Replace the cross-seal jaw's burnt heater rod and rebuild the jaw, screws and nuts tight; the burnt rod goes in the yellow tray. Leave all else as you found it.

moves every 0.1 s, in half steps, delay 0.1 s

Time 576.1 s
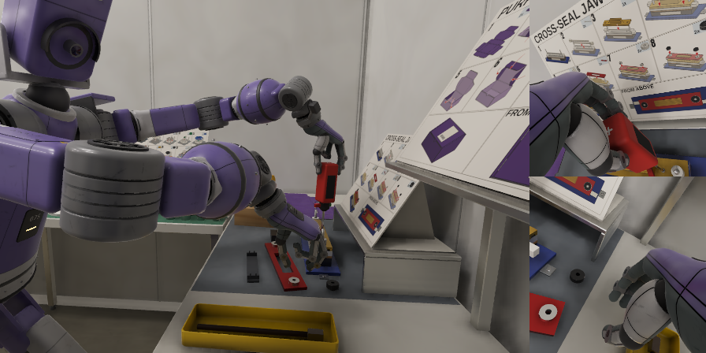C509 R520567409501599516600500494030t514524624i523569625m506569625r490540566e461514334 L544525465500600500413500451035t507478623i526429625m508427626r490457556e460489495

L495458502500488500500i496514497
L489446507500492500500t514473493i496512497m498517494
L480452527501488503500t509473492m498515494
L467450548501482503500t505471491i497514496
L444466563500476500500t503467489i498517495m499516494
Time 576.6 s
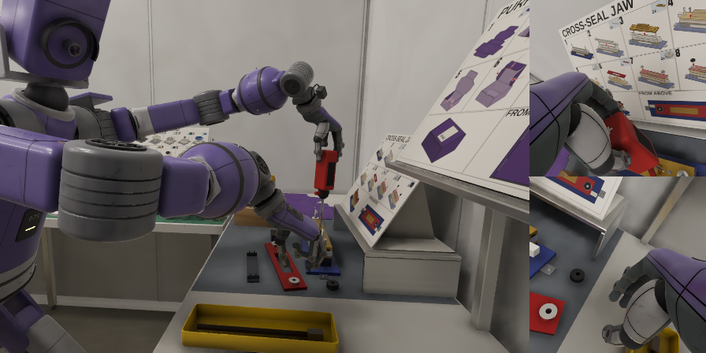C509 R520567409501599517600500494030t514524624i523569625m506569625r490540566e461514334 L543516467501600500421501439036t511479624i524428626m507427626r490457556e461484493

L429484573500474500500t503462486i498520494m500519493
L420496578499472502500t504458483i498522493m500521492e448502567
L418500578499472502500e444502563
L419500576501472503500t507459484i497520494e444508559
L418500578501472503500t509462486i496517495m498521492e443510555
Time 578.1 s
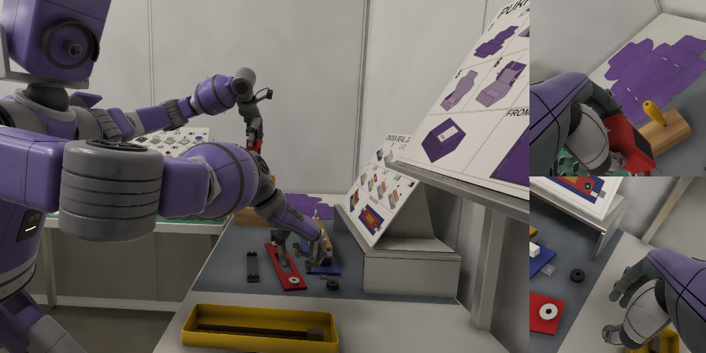C509 R520567409501599517600500494030t514524624i523569625m506569625r490540566e461514334 L492514531500600500483500401035t504478623i525430625m507427626r490457556e420490528

L493518599500474500500m499518494e497506501
L496518592500478500500t508466489i497514496
L498522563503484499500
L500528532502492501500
L501518511
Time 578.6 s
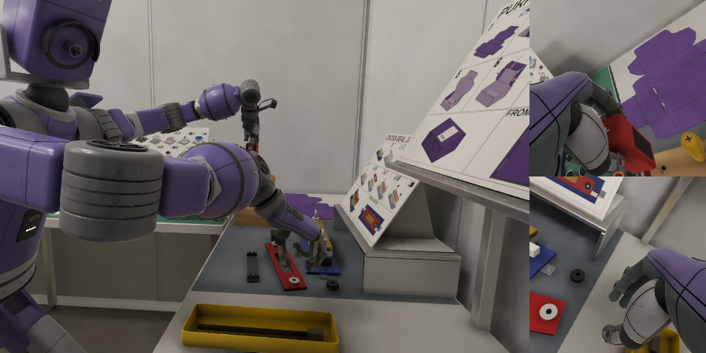C509 R520567409501599517600500494030t514524624i523569625m506569625r490540566e461514334 L491519555500600499505499400034t503477623i525430625m508426626r490457556e419493529

L501506503
hold
hold
L501506503503498499500
L501514504
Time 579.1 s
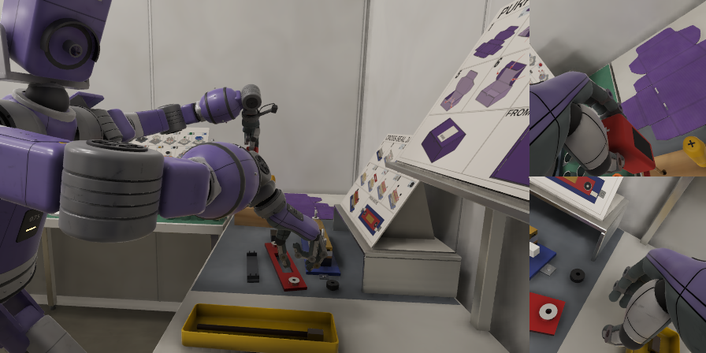C509 R520567409501599516600500494030t514524624i523569625m506569625r490540566e461514334 L491522556500600500506500400034t503477623i525430625m508426626r490457556e419493529

L501518504
L499518502
L500518500
L500518500
hold
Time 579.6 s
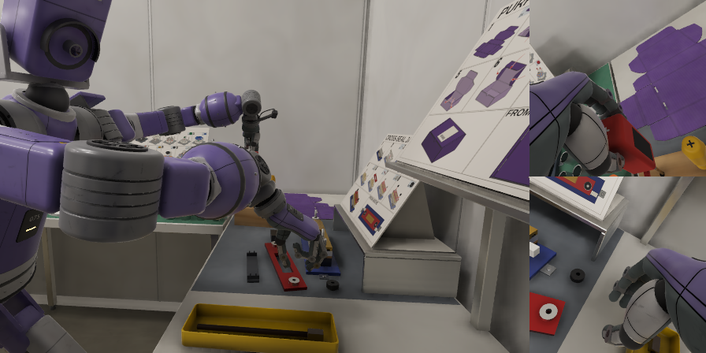C509 R520567409501599516600500494030t514524624i523569625m506569625r490540566e461514334 L491526557500600501507501400034t503477623i525430625m508426626r490457556e418495530

L500502500
hold
hold
L499514497t509471492i498512497m498516495
L499530497t508474493i499510497m498515495
L497542497t508476494i499509498m499513496
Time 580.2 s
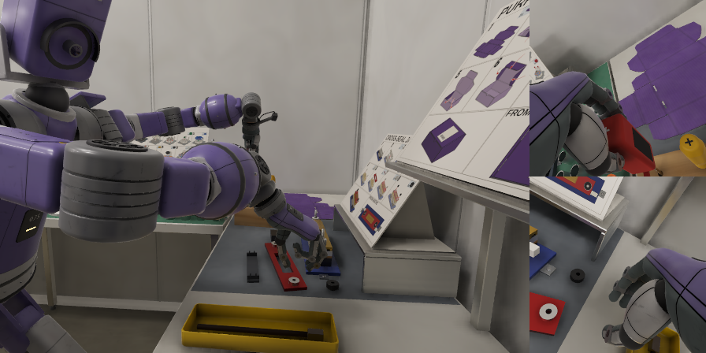C509 R520567409501599517600500494030t514524624i523569625m506569625r490540566e461514334 L491529557500600501507501400034t503477623i525430625m507426626r490457556e418496530

L497542497t507477495i499508498
L497540497t506479495m499512496
L498540499t504484497i499506499m499509498
L499528502t501494499i500502499m500503499
Lt500499500i500499500m500499500
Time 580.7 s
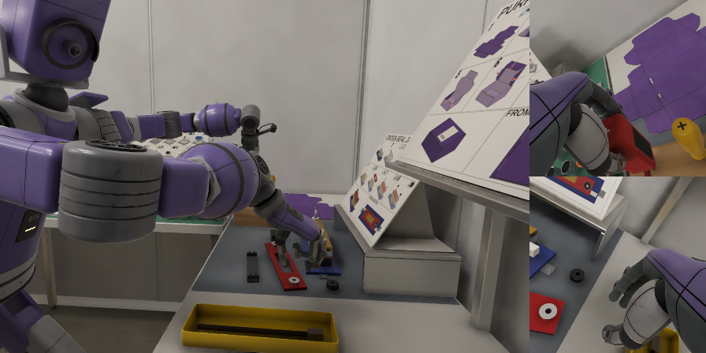C509 R520567409501599517600500494030t514524624i523569625m506569625r490540566e461514334 L491539556500600501507501400035t504479623i525430625m507427626r490457556e416498531

Lt501500500i500498500m500498500
Lt501500500i500497501m500497501
Lt501501499i500497500m500497500
Lt503505500i500494500m500495500r500501501
Lt508510501i499489500m500491499r500501505
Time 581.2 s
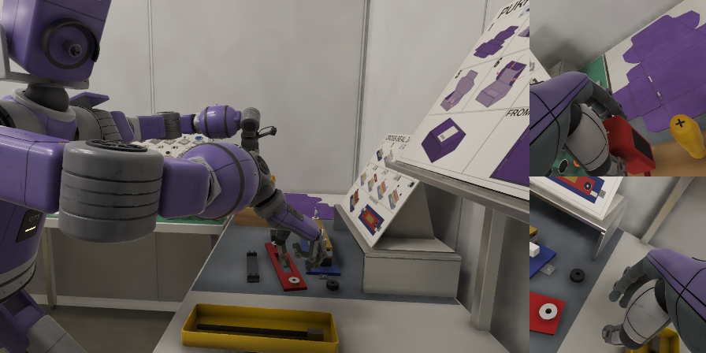C509 R520567409501599517600500494030t514524624i523569625m506569625r490540566e461514334 L491541556500600501507501400041t503482623i525428625m507424626r490457556e416499531

L500500500t512510501i499491500m500493499r500503507
Lt509505501m499496499r500502507
Lt505500501m499500500r500501505
Lr500500503
L498500499501502498500t500501500i499497500m500498500
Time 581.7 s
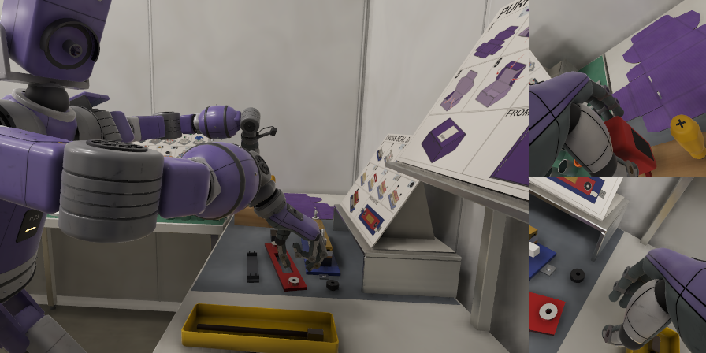C509 R520567409501599517600500494030t514524624i523569625m506569625r490540566e461514334 L490541556500600501507501400060t514492624i524417625m506416625r490460564e416499531

L488506498504508489500t500507500i499491500m500492500r500500501
L479512495508514475500t500509500i500490500m500490500
L471516492511518468500
L471516492511520468500
L471518492509520467500i500499500
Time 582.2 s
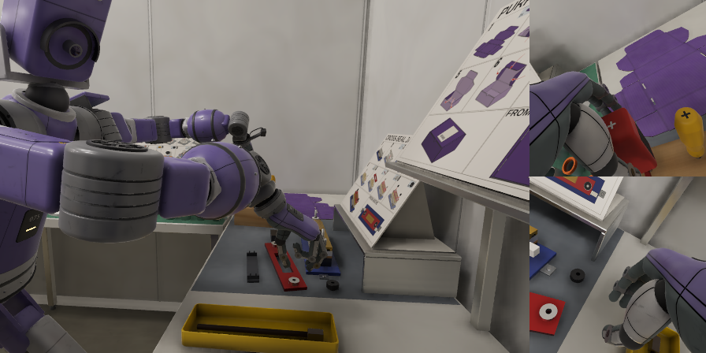C509 R520567409501599517600500494030t514524624i523569625m506569625r490540566e461514334 L487543556515599505499505400077t515499624i524407625m506407625r490460566e404504533

L471518492509518467500e409544494
L471520492511518468500e409546488
L477522494511518468500e417544482
L487532495510516465500
L498540495510512465500
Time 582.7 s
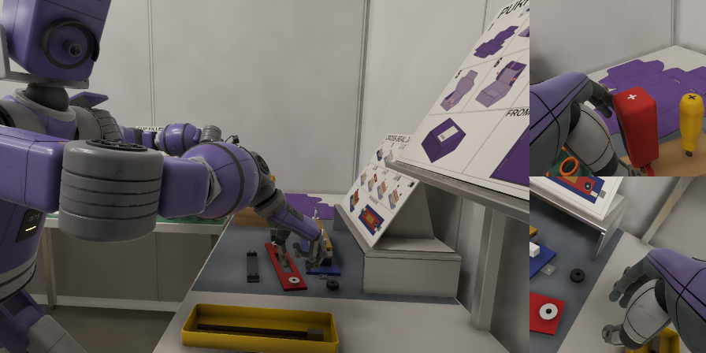C509 R520567409501599517600500494030t514524624i523569625m506569625r490540566e461514334 L481548554544589509485518403079t515500624i524406625m506406625r490460566e381515532

L510548495509508467500
L519550494507506468500
L523552495506506470500e501512498
L518544496505506474500e510504501
L511528498503504484500e506500502
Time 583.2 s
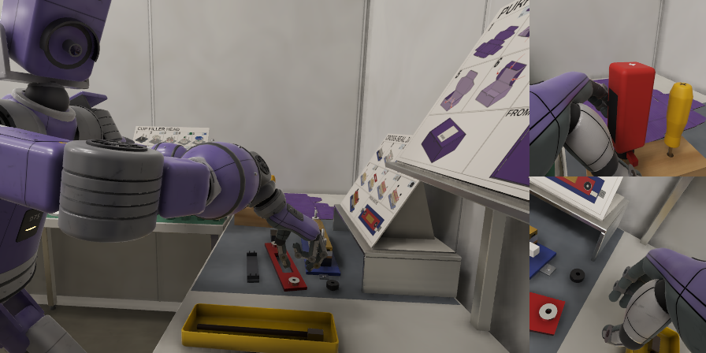C509 R520567409501599517600500494030t514524624i523569625m506569625r490540566e461514334 L484557553566574511484528405079t515500624i524406625m506406625r490460566e374521529

hold
hold
Lt500497500i500502500m500503500
Lt500492500m500508500
Lt500488500i500501500m500512500
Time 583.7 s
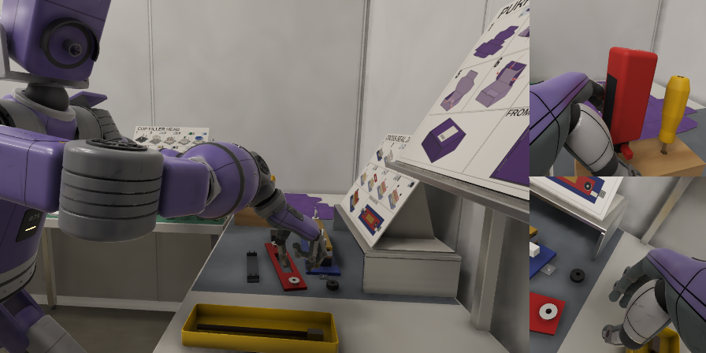C509 R520567409501599517600500494030t514524624i523569625m506569625r490540566e461514334 L486562552573567510485531406078t515500624i524406625m506407625r490460566e375521529

Lt500488500m500512500
Lt500489500m500511500
Lt500501500i500504501m500499500
Lt501497500i500507501m500500499r500500498
Lt501490499i499510501m500504499r500500497
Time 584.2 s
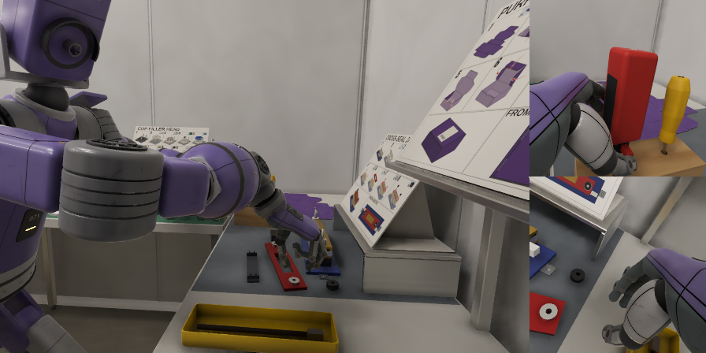C509 R520567409501599517600500494030t514524624i523569625m506569625r490540566e461514334 L486562553573567510485531406057t515486625i524408625m506420626r490460566e375521529

Lt501485498i499510500m500507498
Lt500493499i500506500m500502499r500500499
Lt500505500i500499500m500495500r500500502
Lt500517501i501495500m500490501r500500503
Lt500517501i500495500m500490501
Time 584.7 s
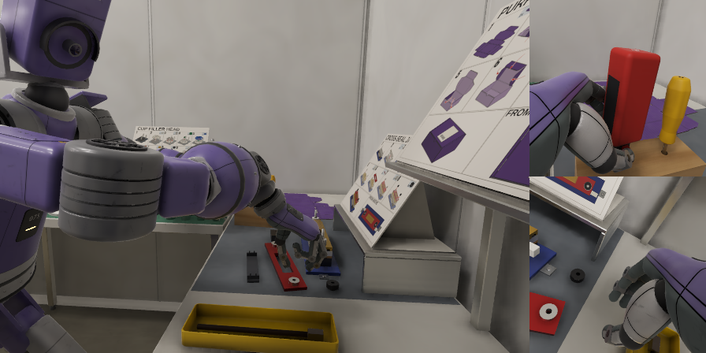C509 R520567409501599516600500494030t514524624i523569625m506569625r490540566e461514334 L486562553573567510485531406046t515479624i523416626m506420624r490460563e375521529

Li500496499
Lm500498500
hold
Li501500500
Li500501501
hold
Li500501500
hold
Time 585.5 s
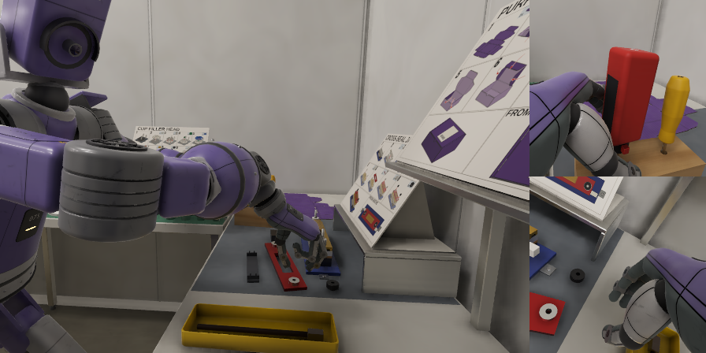C509 R520567409501599517600500494030t514524624i523569625m506569625r490540566e461514334 L487562552573567510485531406071t515496625i524410626m506411625r490460566e375521529

R497500497t501497501i500504500m500504501 L498498499
R484504486498496499500t501491501i500510500m500509501 L482484496
R467508467498492499500t500486500i500515500m500514500 L464468494
R448512448496488501500t500484500i500516500m500516500 L450458491
R434514435496484501500t500488500 L447456488500502500500t500498500i500504500m500503500
R427518430494482500500e455496415 L443464481500510506500t500493500i500509500m500508500
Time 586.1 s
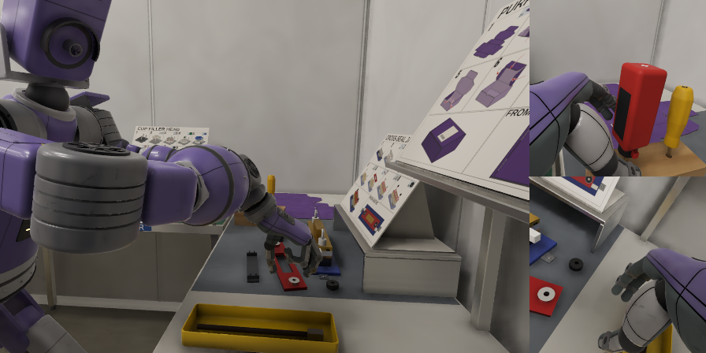C509 R513569403501599515600500499057t515511624i524584626m506583626r490540566e458515326 L480556551573567510485531406070t515496625i524411625m506411625r490460566e367520527

R423518427494482500500 L438472470501520511500t500489500i500513500m500512500
R427516430496482501500 L442482461499528515500t500490500i500506500m500511500
R430516434495482502500 L452486456499532516500t500492500i500505500m500505500
R444514447496486501500 L470488452502534518500t500498500i500503500m500503500
R461510461496490501500 L488486447505534516500t500497500
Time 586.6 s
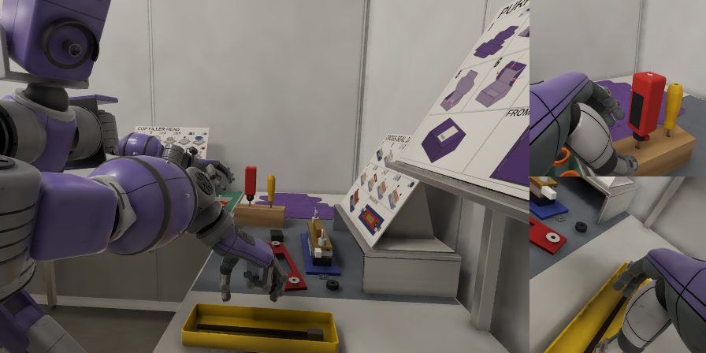C509 R494573385499599510599499515070t515504625i524589626m506589626r490540566e444515306 L465550543567574498465529411047t515484625i524422625m506423625r490460566e350510520

R479506480 L513484443509534518500t500497499m500503499
L531480441511532517500t500498500m500501500
R500500500 L542478438512532515500
L545478437512532515500
L545478435512534515500
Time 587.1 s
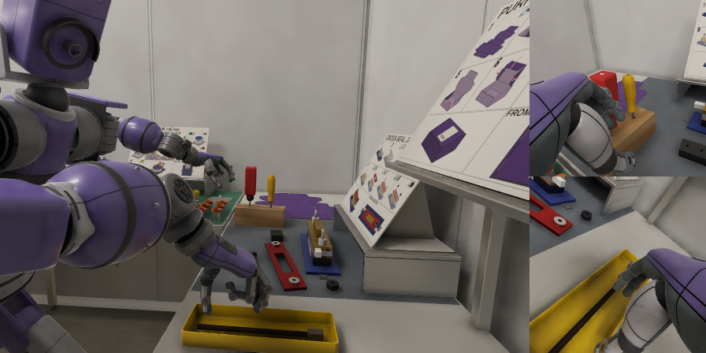C509 R488574380498600508598500519070t515504625i524589626m506589626r490540566e438515301 L468546528553584487437528428042t515481625i524425625m506425625r490460566e354493522

L545478435512534515500
L545478435512532515500
L545478435512532515500
L545478435512532515500e568490519
L545478435512532515500
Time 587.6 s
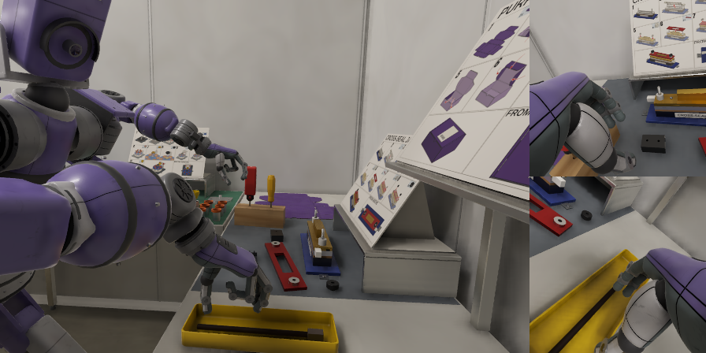C509 R488574380498600508598500519070t515504625i524589626m506589626r490540566e439514301 L479540511536592484415525453042t515481625i524425625m506425625r490460566e370483527

L545478435512532515500
L545478435512534515500
L545478435512534515500
L545478435513532513500
L545478435513532513500
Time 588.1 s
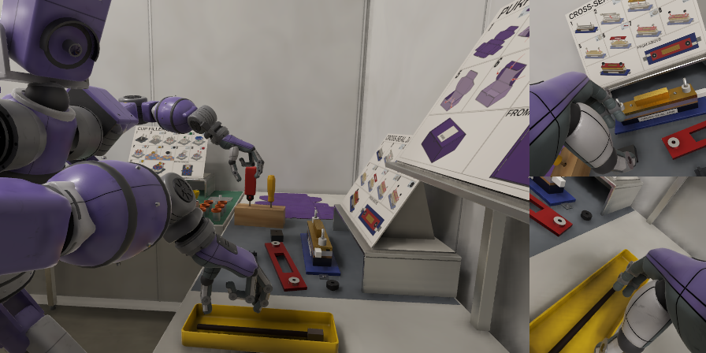C509 R488574380498600508598500519070t515504625i524589626m506589626r490540566e439514301 L489535494519597486403516482042t515481625i524425625m506425625r490460566e390488532

L545480435514532515500
L544480435514532515500e638610473
L544480433514532513500
L536480438514528509500
L525484447511524506500
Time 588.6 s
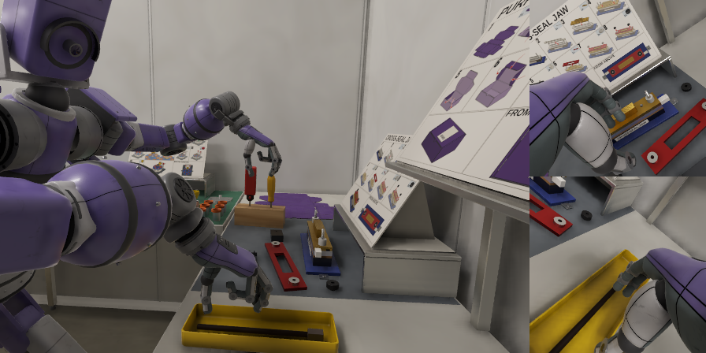C509 R488574380498600508598500519070t515504625i524589626m506589626r490540566e439514301 L500529477503600495401504512042t515481625i524425625m506425625r490460566e423513528

L513490468508514503500
hold
hold
hold
hold
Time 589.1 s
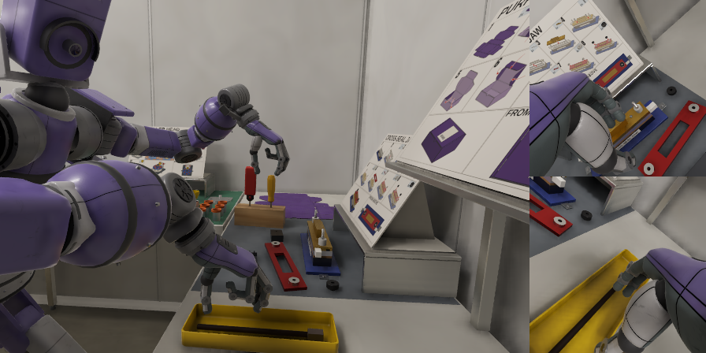C509 R488574380498600508598500519070t515504625i524589626m506589626r490540566e439514301 L503527470500600501403500524042t515481625i524425625m506425625r490460566e434516522

hold
L500502500
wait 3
B500501500
B501504500
B503508500
